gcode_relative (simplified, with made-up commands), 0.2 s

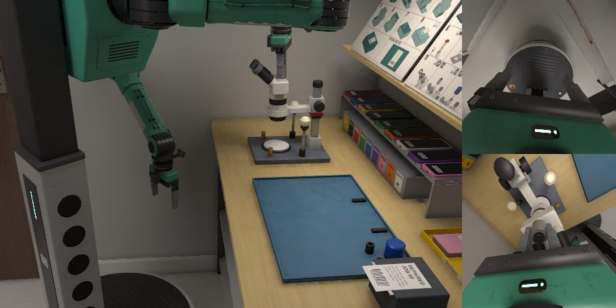R 615 -159 1099, 5 -3 -100, -86 -51 -3, 31. L 268 46 652, 0 0 -100, 0 -100 0, 110. Base. Camera -518 -1132 1494, 62 66 -43, 73 -68 2

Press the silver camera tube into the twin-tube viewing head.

T1 G91 G1 X0.7 Y-0.3 Z-5.7 A0.0 B0.0 C0.0 S1.3
